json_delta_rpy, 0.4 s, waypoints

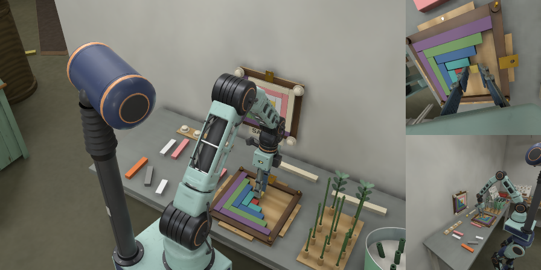R 455 60 45, -16 -2 -99, 97 18 -16, 31. Base. Camera -426 -528 1205, 54 53 -65, 68 -73 -3

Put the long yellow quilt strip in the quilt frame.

{"arm": {"position": {"x": -20.3, "y": -2.6, "z": 0.1}, "rotation": {"roll": -0.1, "pitch": 0.4, "yaw": 0.0}}, "base": {"forward": 0.3, "left": 0.8, "turn_left": 0.0}}
